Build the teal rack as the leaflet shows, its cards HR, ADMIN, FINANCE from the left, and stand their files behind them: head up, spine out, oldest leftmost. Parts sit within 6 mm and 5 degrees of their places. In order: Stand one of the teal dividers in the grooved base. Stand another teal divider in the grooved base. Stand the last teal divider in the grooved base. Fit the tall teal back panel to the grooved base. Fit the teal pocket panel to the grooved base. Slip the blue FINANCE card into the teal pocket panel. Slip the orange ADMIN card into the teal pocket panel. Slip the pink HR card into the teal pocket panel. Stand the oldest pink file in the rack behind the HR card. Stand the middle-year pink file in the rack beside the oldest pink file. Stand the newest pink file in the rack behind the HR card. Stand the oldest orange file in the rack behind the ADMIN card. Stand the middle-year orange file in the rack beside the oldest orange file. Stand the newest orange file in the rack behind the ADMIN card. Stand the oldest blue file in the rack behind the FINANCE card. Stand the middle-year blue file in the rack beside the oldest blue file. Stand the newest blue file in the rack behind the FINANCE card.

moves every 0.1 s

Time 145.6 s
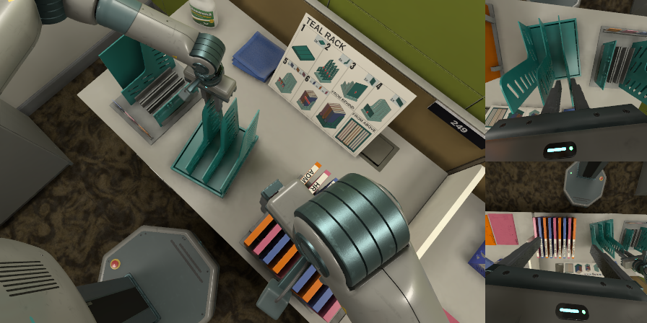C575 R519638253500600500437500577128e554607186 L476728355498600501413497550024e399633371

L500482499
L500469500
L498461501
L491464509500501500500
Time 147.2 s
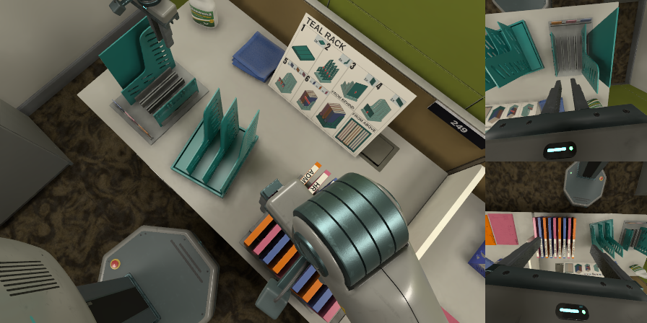C575 R519638254500600500437500577128e554608186 L440710399499600500423499564024e361622375

L459495548501505500500
L467501538501504500500
L476508527501503500500
L486513515
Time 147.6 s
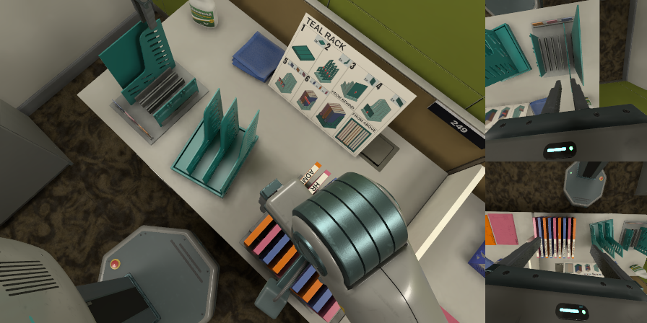C575 R519638254500600500437500577128e554608186 L428710413499600500427499568024e355622374

L494513506
L497509501
hold
hold
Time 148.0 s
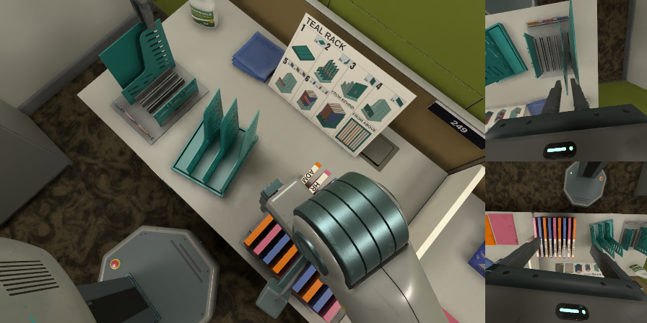C575 R519638254500600500437500577128e554608186 L427714415499600501427499568024e355624374

L500499498
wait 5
L501498498
hold
hold
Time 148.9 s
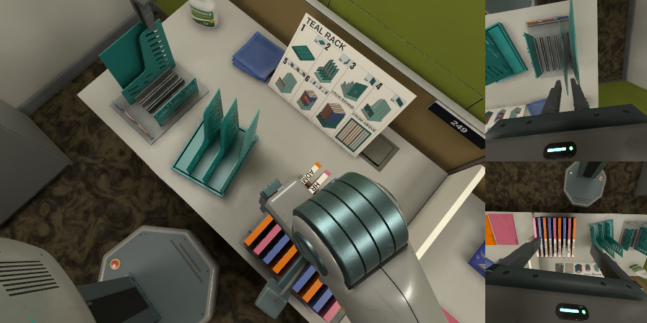C575 R519638254500600500437500577128e554608186 L427714415499600501427499568024e355624374

hold
L500505499
L500513499500501500500
L499524499
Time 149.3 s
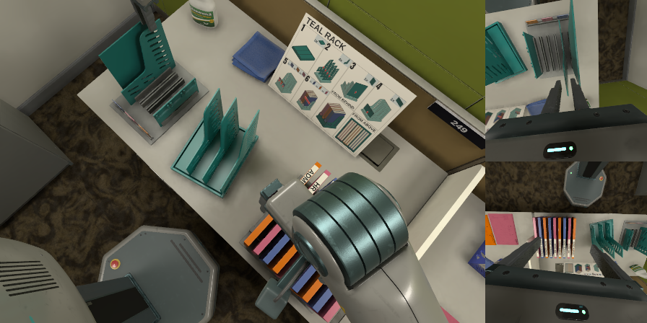C575 R519638254500600500437500577128e554608186 L427716415499600501427499569024e356624374

L499531499
L499529499
L499522498
hold
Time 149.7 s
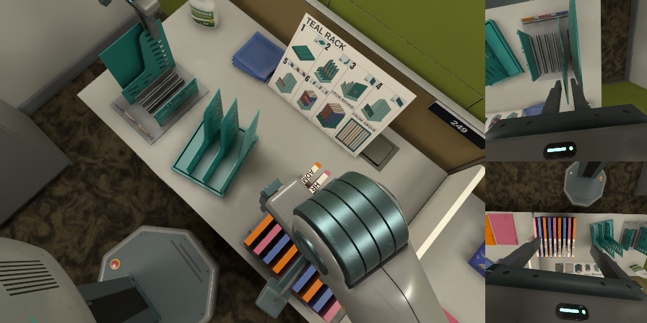C575 R519638254500600500437500577128e554608186 L427726415499600501428499569024e358629374

L499504498
hold
hold
hold
L500498499500500500476
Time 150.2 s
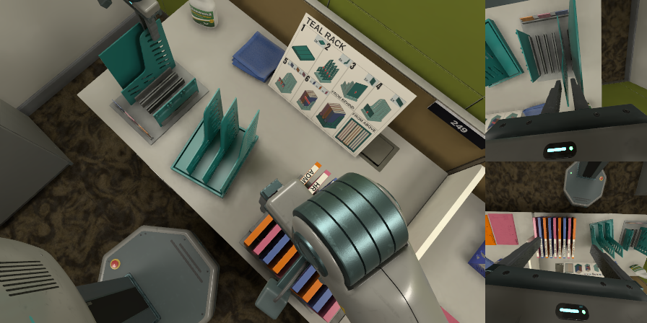C575 R519638254500600500437500577128e554608186 L427727415499600501428499569024e358629374

hold
L500498498
hold
hold
hold
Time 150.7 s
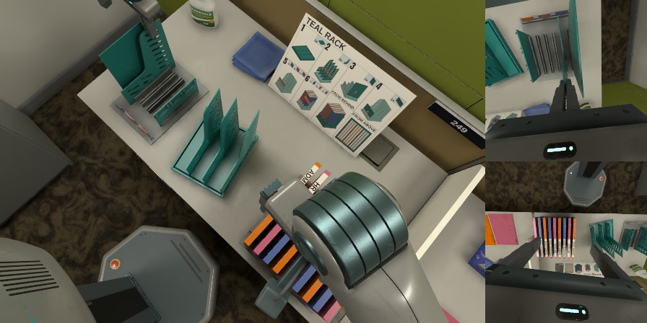C575 R519638254500600500437500577128e554608186 L427727415499600501428499569004e358629374

L500491498
L500481498
L501464498
L501451496e494480500
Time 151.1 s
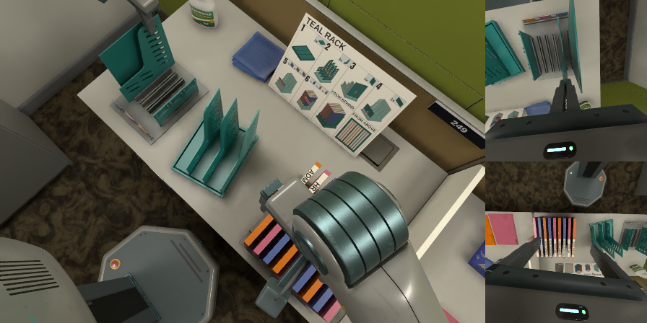C575 R519638254500600500437500577128e554608186 L427720415499600501428498569004e357627374

L505445490500499500500e495477500
L511446481500497500500
L518448472500496500500
L522451464499495500500
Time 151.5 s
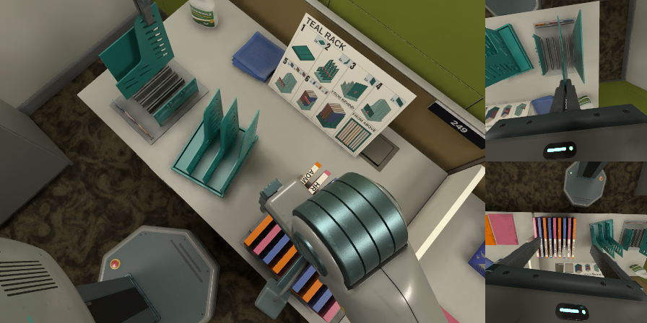C575 R519638254500600500437500577128e554607186 L431703409499600501425499567004e355620374

L526454458499495500500
L529460454499494500500
L532472449500494500500
L535484445500494500500e527492503
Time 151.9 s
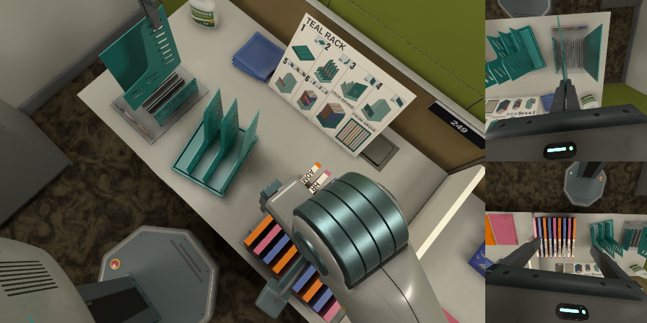C575 R519638254500600500437500577128e554607186 L441691394499600501421499561004e357615374

L536496443499495500500e532496503
L536506444499495500500e534499502
L532522449499495500500e534507502
L528535456499494499500e533515502
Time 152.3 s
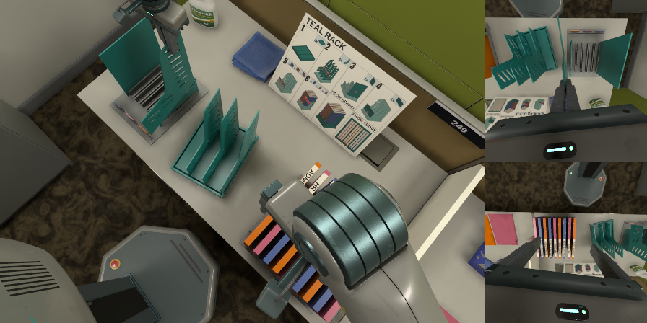C575 R519638253500600500437500577128e554608186 L453695377500600501417499556004e367615375

L524545460499494500500e533518501
L522550463499494500500
L519549468499495500500
L515544474
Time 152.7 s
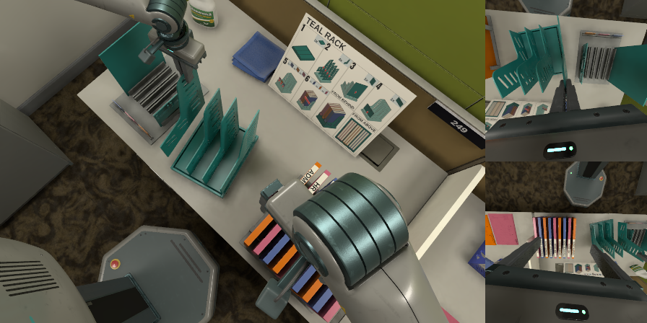C575 R519638254500600500437500577128e554608186 L460711366500600500414500551004e377621375

L509534483500498500500
L504523491
L501512496
L499505498
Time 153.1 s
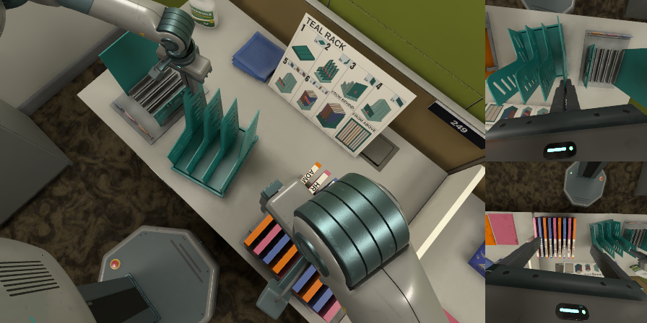C575 R519638253500600500437500577128e554607186 L462719363500600500413500550004e381627375

hold
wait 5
L498499499
hold
hold
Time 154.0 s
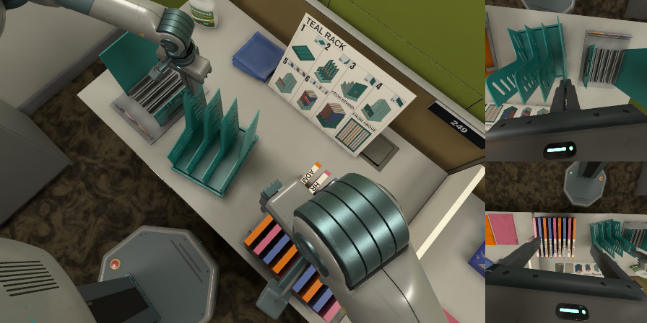C575 R519638253500600500437500577128e554608186 L462720363500600500413500550004e381627375

L499498499
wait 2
L500502499499500500500
L500507500
L500511500
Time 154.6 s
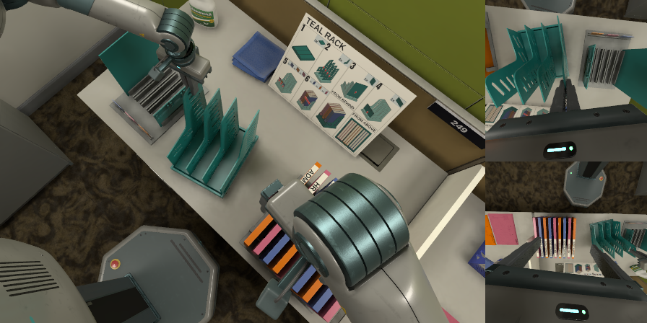C575 R519638253500600500437500577128e554608186 L462721363500600500413500550004e381628374

L499513499
L499516498
L499517498
L500512499
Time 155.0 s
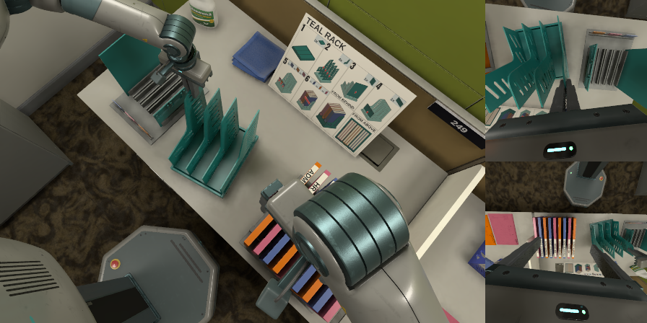C575 R519638254500600500437500577128e554608186 L462726363500600500413500550004e382630374

L500506499
hold
hold
L499500499500500499521
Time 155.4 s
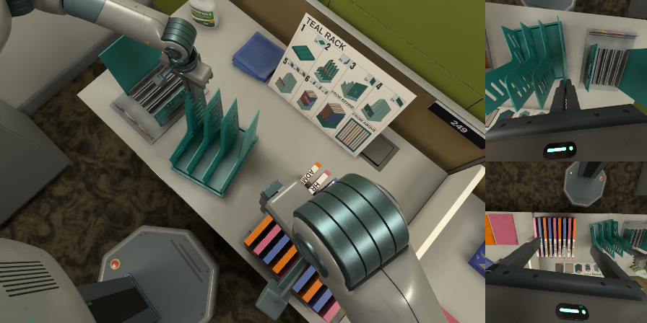C575 R519638253500600500437500577128e554607186 L462728363500600500413500550004e382631374

hold
hold
hold
hold
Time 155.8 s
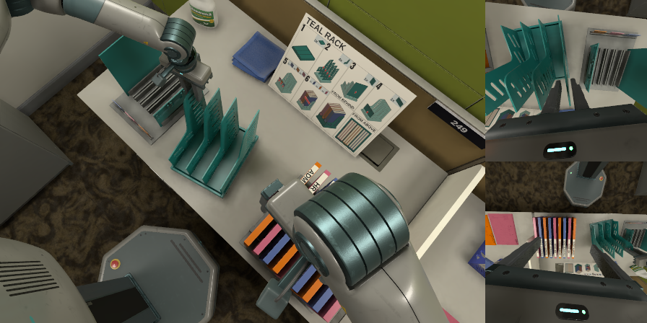C575 R519638254500600500437500577128e554608186 L462728363500600499413501550025e382631374

hold
L500491499
L499481499
L499468499e498481502
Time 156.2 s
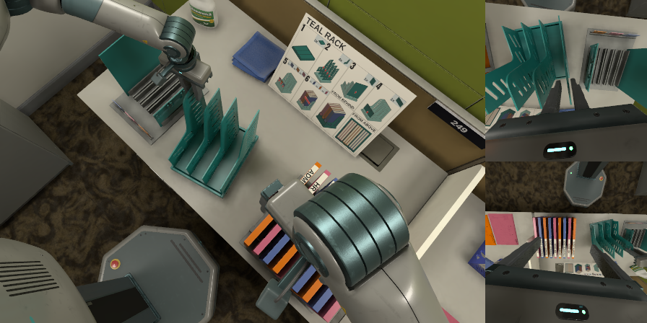C575 R519638253500600500437500577128e554608186 L462726363500600499413501550025e381630374

L496460501e496478502
L488464508501501501500
L477474518500503501500
L463485528500505501500
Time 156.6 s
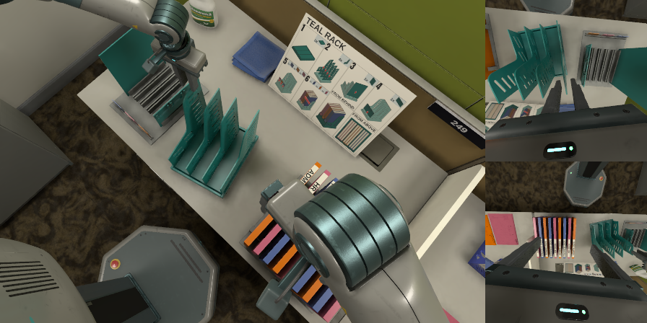C575 R519638253500600500437500577128e554607186 L460716365500600500414500550025e377624375

L453490537500506500500
L447492542500506500500
L445493544501507500500
L445493544501507501500
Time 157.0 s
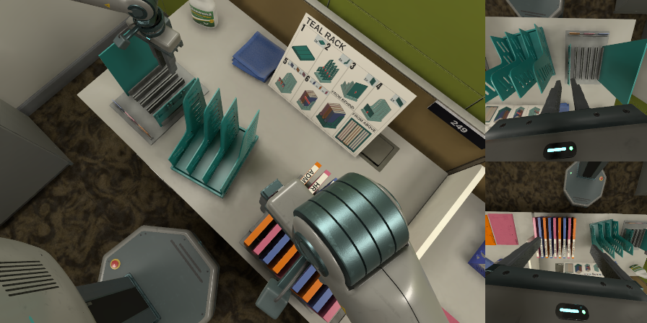C575 R519638254500600500437500577128e554607186 L442712379500600500418500557025e360623375

Re500501501 L445493543501507501500e457495493
L445493543501507501500e459495492
L445493543501507501500e461495491
L446493542501507501500e466497491
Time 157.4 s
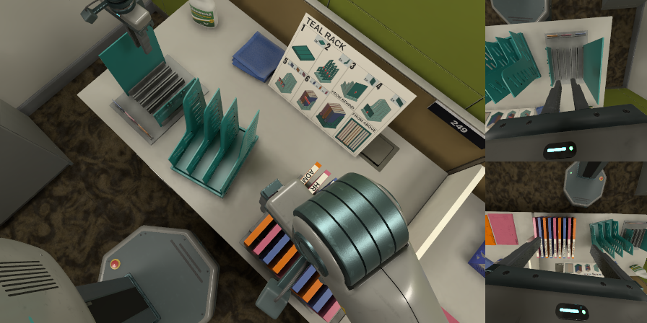C575 R519638254500600500437500577128e554607186 L424710394500600501423499564025e345621372

L448494541501506501500
L457501533501505500500
L469507524500504500500
L482513513
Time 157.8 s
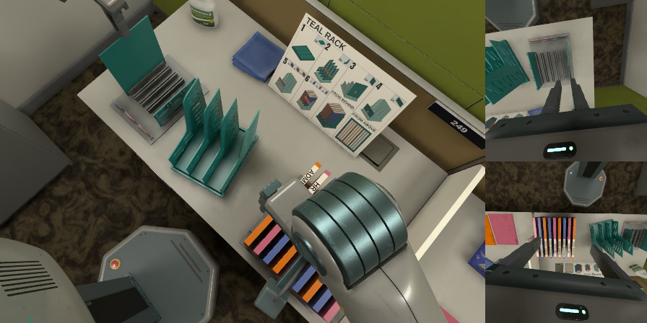C575 R519638254500600500437500577128e554607186 L409710406500600501427499568025e335621369

L492514506
hold
L500504499
hold
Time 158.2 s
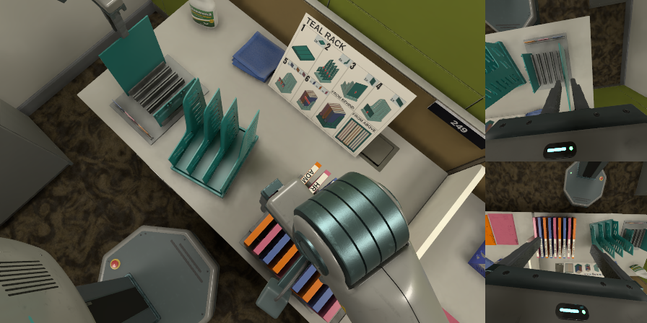C575 R519638254500600500437500577128e554607186 L407714408499600500428499569025e335622369

L499499498501500500500
hold
hold
hold
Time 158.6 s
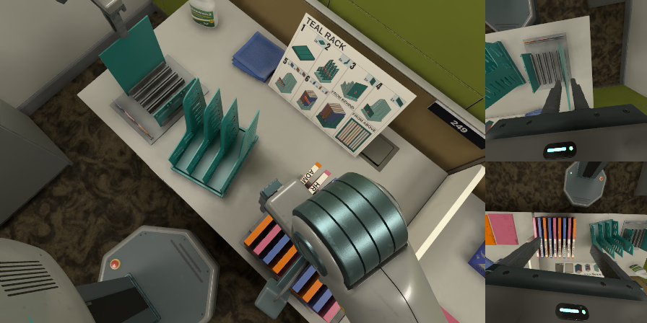C575 R519638254500600500437500577128e554607186 L407714408499600501428499569025e335622369

hold
hold
L501498498
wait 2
L501506498
L501514497500500501500
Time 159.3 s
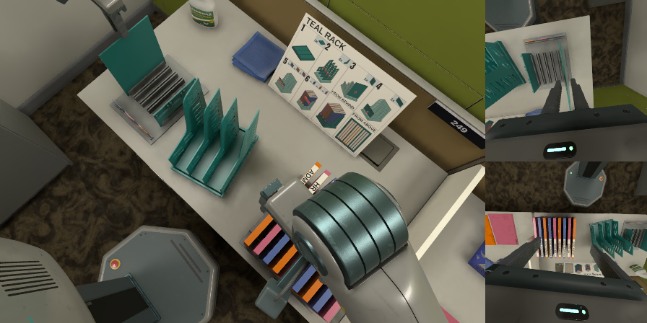C575 R519638254500600500437500577128e554607186 L407714408499600501428499569025e335622369

L501524497
L500530498
L500528499
L499521499
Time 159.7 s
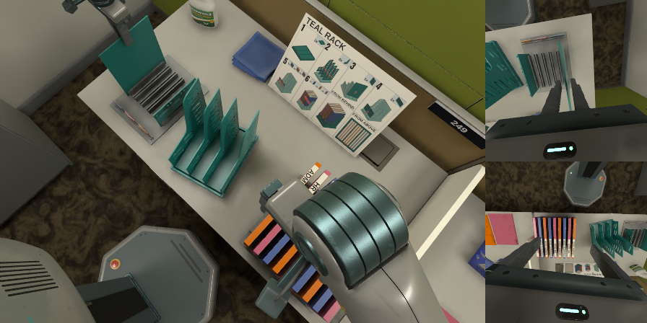C575 R519638254500600500437500577128e554607186 L408724407498600501428498569025e338625370

L500511499
hold
hold
hold
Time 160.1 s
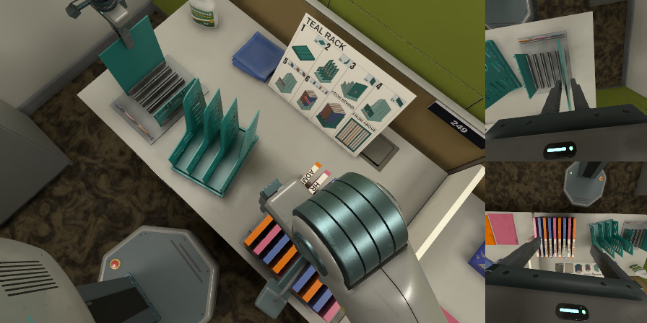C575 R519638254500600500437500577128e554607186 L408727408498600501428498569025e339626370

L500499498500499500475
hold
hold
hold
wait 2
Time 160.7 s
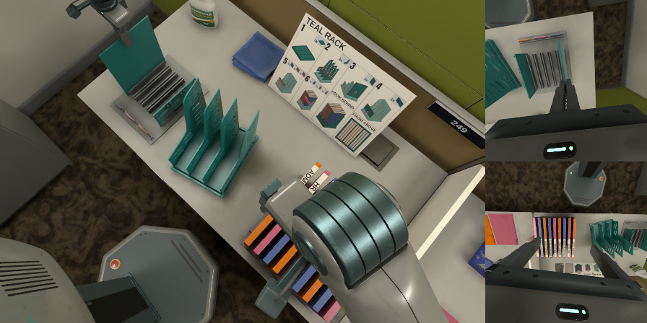C575 R519638254500600500437500577128e554607186 L408727408498600501427498569003e339626370

L500490498
L500480498
L501461498
L502446497500501499500e493483499
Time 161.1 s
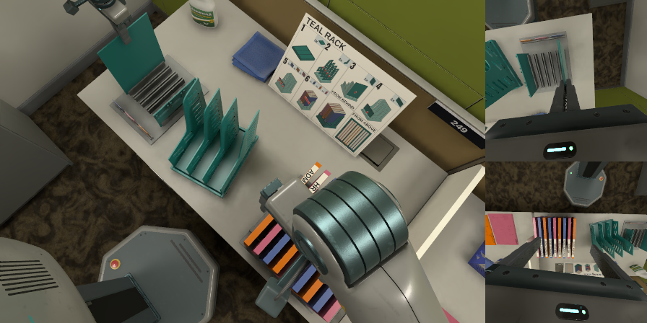C575 R519638254500600500437500577128e554607186 L408722408498600501427498569003e338625370

L507436493500504499500
L513433490500507499500
L520433487500509500500
L523433486500510500500
